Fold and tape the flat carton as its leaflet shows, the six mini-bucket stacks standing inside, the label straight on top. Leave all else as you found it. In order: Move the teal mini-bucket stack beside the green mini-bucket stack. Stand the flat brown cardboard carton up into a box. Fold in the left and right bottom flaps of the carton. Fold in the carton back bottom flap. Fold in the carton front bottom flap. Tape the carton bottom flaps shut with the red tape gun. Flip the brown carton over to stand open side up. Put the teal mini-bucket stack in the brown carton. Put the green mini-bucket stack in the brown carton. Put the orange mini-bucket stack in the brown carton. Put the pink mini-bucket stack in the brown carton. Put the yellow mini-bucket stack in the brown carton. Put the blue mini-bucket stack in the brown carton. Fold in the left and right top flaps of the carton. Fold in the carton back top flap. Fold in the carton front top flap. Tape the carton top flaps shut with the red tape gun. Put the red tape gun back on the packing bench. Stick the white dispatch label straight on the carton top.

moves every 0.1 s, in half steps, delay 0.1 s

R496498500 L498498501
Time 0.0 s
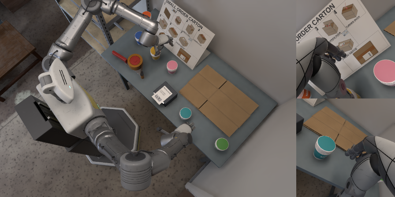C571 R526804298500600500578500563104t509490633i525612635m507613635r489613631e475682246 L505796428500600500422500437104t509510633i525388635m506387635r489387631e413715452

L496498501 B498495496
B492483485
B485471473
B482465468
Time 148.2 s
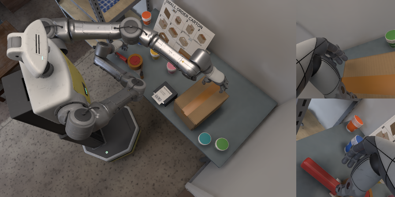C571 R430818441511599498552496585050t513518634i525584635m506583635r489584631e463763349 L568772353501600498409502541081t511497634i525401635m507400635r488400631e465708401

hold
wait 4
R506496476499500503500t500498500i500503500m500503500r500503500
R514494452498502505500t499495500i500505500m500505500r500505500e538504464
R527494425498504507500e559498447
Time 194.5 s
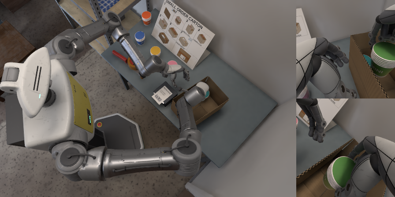C571 R549792350496600494561508579045t512510634i517592636m507549568r489547560e518692257 L529794370530584454418498443064t512489634i525409636m507409635r488409631e429740439

R494584502t499511500
R495578498t499511500
R497572497t499511500
R499566498t499511499e483556522
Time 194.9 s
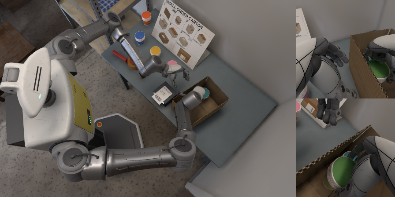C571 R548810351496600494561508579045t512509634i517591636m507549568r489547560e515709260 L529794370530584454418498443064t512489634i525409636m507409635r488409631e429740439

R499556498t499511499
R497544497t499511499
R497530497t499511500
R499518496t499511500
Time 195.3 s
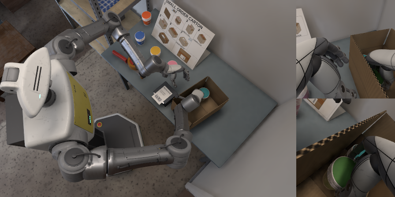C571 R548822351496600494561507579045t512510634i517591636m507549568r489547560e512719263 L529794370530584454418498443064t512489634i525409636m507409635r488409631e429740439

R499510496t499506500i500495500
Rt500500499i500501500
hold
Rt500499500
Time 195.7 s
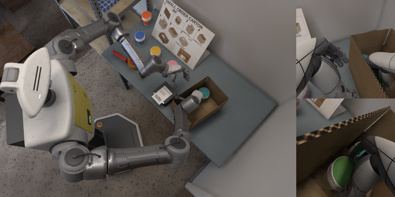C571 R548824350496600494561507579046t512509634i517593636m507549568r489547560e510722263 L529794370530584454418498443064t512489634i525409636m507409635r488409631e429740439

Ri500501500
Rt500499501
Rt499497500i500504500
hold
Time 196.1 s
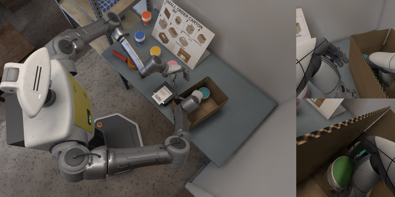C571 R548824350496600494561507579049t511507634i517594636m507549568r489547560e510722263 L529794370530584454418498443064t512489634i525409636m507409635r488409631e429740439

hold
Rt500499500
Rt500501500
hold
Rt500501500
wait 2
Lt500501500i500499500m500501500
Lt499505501i498494501m499513495r500507499
Lt498512501i495486500m499533479r499529488
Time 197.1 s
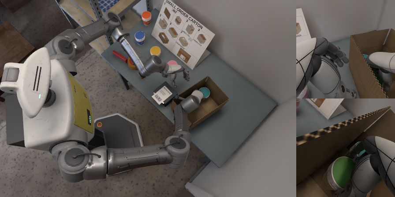C571 R548824350496600494561507579052t511505634i517597636m507549568r489547560e510722263 L529794370530584454418498443064t512489634i525409636m507409635r488409631e429740439

Lt497517500i494482499m500539459r500546462
Lt498516498i494487498m501529456r501539447
Li496492498r502519457
hold
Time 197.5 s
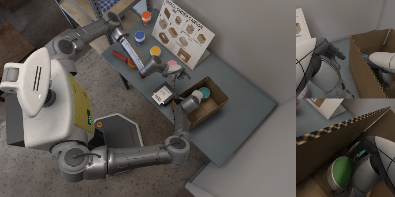C571 R548824350496600494561507579052t511505634i517597636m507549568r489547560e510722263 L529794370530584454418498443070t509506634i519390635m506450597r488454596e429740439

Lm500501493r500501493
Lm500500495r500499495
R497492499 L493498509t501494501i500504501m500500496
R497478499 L483500528503498503500t501494501i500505501r500499498
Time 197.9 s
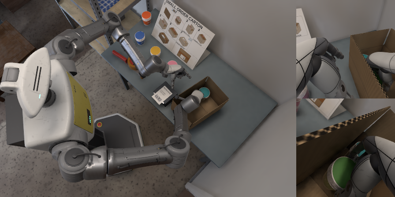C571 R548824350496600494561507579052t511505634i517597636m507549568r489547560e510722263 L529794370530584454418498443074t509510633i517387634m507453582r489457573e429740439

R497458499 L471502552508496503500
R499440496 L460504573510496505500t500497501i500504501m500500499
R499422496m500500501e521432492 L452504587511494506500t500500499i499501500e456458543
R500406496m500499503r500499502 L450504592512494508500t500501500
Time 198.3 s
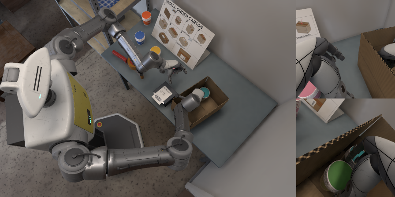C571 R549816351496600494561507579052t511505634i517597636m507549568r489547560e513717261 L524795381528587459419499442065t510504634i517393635m507453580r489456571e422736444

R502396495t500499500m500498507r500498505 L452504593512494508500t500501500
R504392494m500498508r500499506 L452506592512494508500
R504402494m500499508r500499506e510412498 L453506589511494506500e456454530
R502422495t500499500m500500506r500499505e506424504 L454506591511494506500
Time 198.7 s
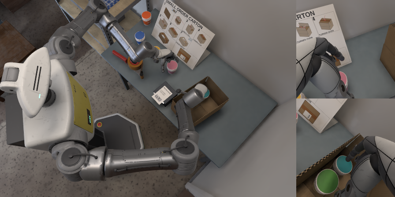C571 R549795350497600495561506579051t511505634i517597636m507547574r489545565e517699257 L513796401525591467422499438066t510505634i516394635m507453580r489456571e411727452

R501448485500500500500r500498505e502454489 L452506593512494508500
R500472466504500499500e501486463 L454504593510496509500
R502480439510500494500 L459500593509496507500
R505480412513498491500 L462498596508496505500
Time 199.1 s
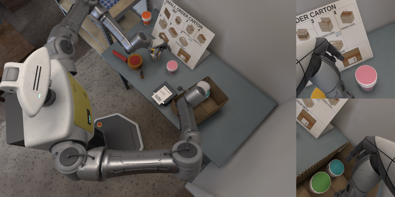C571 R550783347497600496561505579052t511504634i517597636m507547580r489543571e518689252 L503798422521595475424500435065t510505634i516394635m507453580r489456571e401716458

R505480395517498489500 L464498595508496503500
R504480393517498489500 L465498597508496503500
R505490395520498486500 L463498600508496505500e479460508
R508502398524498484500 L463500600508496505500
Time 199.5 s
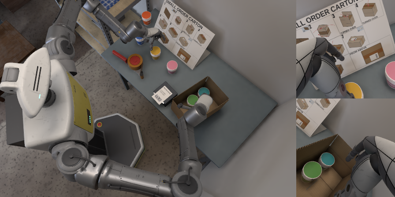C571 R552779328506600507560491579052t511504634i517597636m507547580r489543571e514694225 L495798444518597481426501433065t510505634i516394635m507453580r489456571e392708460

R507518396528498483500 L465500599508496503500
R505528397529498480500 L465498597508496503500
R497540398527500481500 L465498597508496505500
R488550402523500482500i499501500 L465498597508496505500
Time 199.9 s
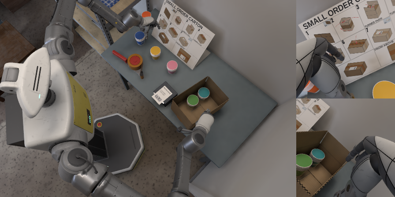C571 R554781308518595525556469577052t511504634i517597636m507547580r489543571e498712199 L487799466515598487428502431065t510505634i516394635m507453580r489456571e387701461

R482558408521498483500 L467502598508496505500e498490501
R479564412522498485500 L472506599508494505500e509498501
R480560420518500486500 L477512601510494505500e513508499
R484548436515502488500 L483518601513494506500e525520499
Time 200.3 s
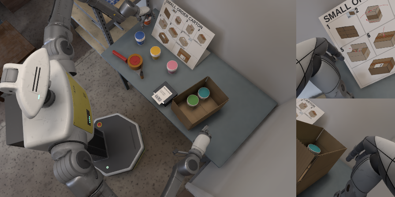C571 R552791289528587540551451571052t511504634i516598636m507547580r489543571e473738186 L480800487511599493430503429065t510505634i516394635m507453580r489456571e386698462

R499496503500500500500 L499500498500500500500
Lm500500501
hold
R497504499
